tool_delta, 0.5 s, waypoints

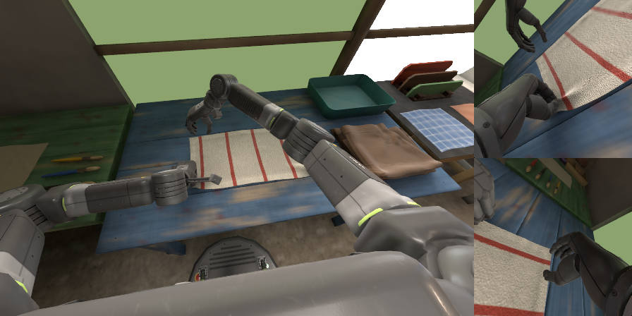R -141 491 458, 0 100 0, -100 0 1, 39, tips 15 20 125, 21 74 125, 4 74 125, -13 74 121, -28 77 109. L -147 533 255, 0 100 0, 14 0 -99, 0, tips 16 -46 121, 17 -61 125, 4 -55 124, -12 -53 122, -28 -55 109. Base. Head -8 52. Camera 1335, 1 83 56, 100 -1 0

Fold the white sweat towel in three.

R498531518499500491501t500499500i500499500m500499500r500500500l500499500 Lt505471482i503524490m501507497r500500500 B500500500 E499500
